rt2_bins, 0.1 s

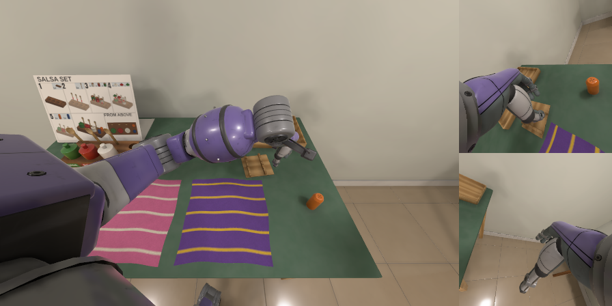R 458 -440 313, 0 0 -100, 100 0 0, 96, tips 15 -12 123, 21 106 124, 4 106 125, -13 107 122. L 481 42 171, 1 1 -100, -98 20 -1, 34, tips 15 -22 124, 24 -72 125, 6 -72 126, -10 -40 66. Base. Head 28 48. Camera 138 37 535, 59 31 -74, 47 -88 0

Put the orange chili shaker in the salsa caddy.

0 128 128 128 128 128 128 0 128 128 128 128 128 128 128 128 128 128 128 128 128 109 126 127 129 117 164 128 128 128 128 128 128 128 128 128 128 128 128 128 128 128 128 128
